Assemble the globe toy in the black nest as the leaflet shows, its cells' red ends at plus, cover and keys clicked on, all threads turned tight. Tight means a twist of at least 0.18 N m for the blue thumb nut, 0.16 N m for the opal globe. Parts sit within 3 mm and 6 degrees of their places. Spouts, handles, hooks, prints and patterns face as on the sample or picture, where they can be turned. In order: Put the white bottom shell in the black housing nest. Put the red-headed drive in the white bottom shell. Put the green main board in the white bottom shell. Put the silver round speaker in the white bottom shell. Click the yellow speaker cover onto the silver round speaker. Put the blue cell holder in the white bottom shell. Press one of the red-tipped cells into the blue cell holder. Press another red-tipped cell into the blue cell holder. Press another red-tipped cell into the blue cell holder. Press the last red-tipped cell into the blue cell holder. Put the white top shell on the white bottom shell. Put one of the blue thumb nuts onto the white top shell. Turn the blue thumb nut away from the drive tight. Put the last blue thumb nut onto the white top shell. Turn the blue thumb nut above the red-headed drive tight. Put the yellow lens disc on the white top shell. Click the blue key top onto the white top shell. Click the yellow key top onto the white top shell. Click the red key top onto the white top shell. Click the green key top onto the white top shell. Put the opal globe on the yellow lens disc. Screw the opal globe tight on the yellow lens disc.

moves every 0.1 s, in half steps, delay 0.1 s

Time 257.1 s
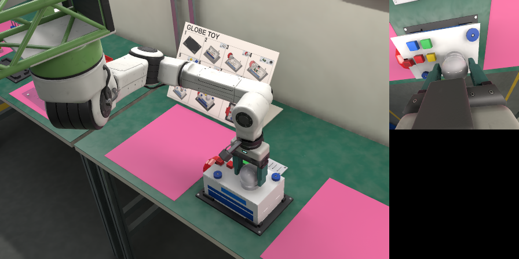C540 R519732474500600500588500452068e450666519

R500500500500470500500
hold
hold
hold
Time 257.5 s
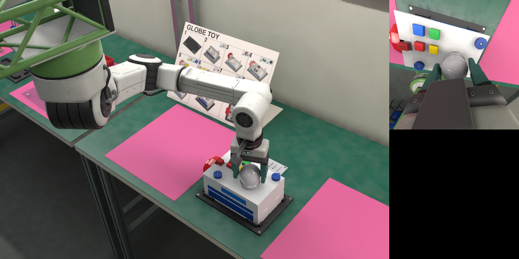C540 R519732474500600500595500470068e450668518

hold
hold
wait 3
R500500500500522500500e505484505
R500500500500550500500
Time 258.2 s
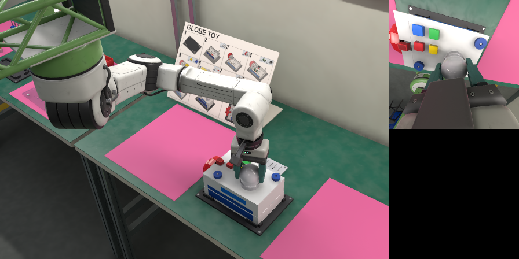C540 R520732474500600500595500468057e450667518

R498500500500580500500
R498500500500602500500e512462512
R498500500500614500500
R500500500500616500500
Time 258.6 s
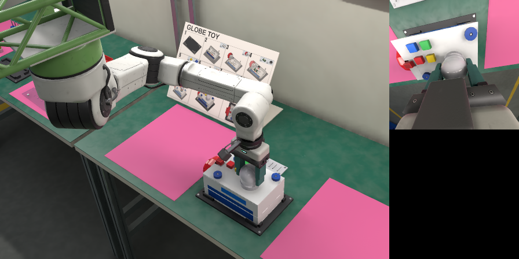C540 R520733474500600500567500426057e452662520

R500500500500616500500e516460509
R500500500500616500500
R500500500500616500500
R500500500500616500500e513464506
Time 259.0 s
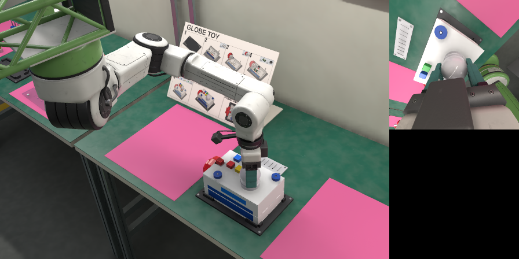C540 R520733474500600500490500400057e455654522

R500500500500616500500
R500500500500616500500e513466504
R500500500500614500500
R500500500500614500500e516470499
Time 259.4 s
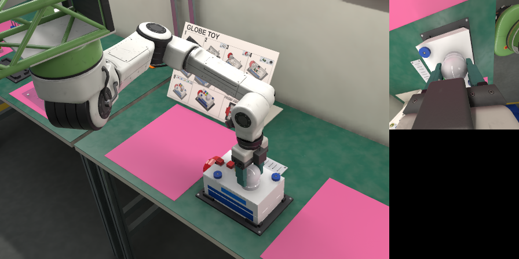C540 R520733474500600500414500449057e459645523

R500500500500616500500
R500500500500616500500
R500500500500616500500e516476497
R500500500502616500500
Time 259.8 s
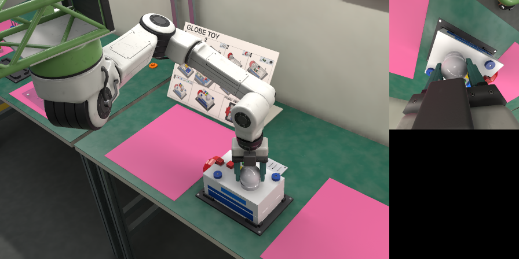C540 R520733474500600500404500529057e462640522

R500500500502616500500
R500500500500616500500e512476498
R500500500500616502500
R498500500500612502500
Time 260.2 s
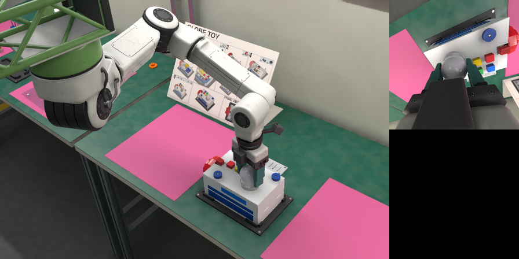C540 R520733474500600500457500590057e464635522

R500500500500588500500
R500498500502562500500e511484496
R500498500500534500500
hold
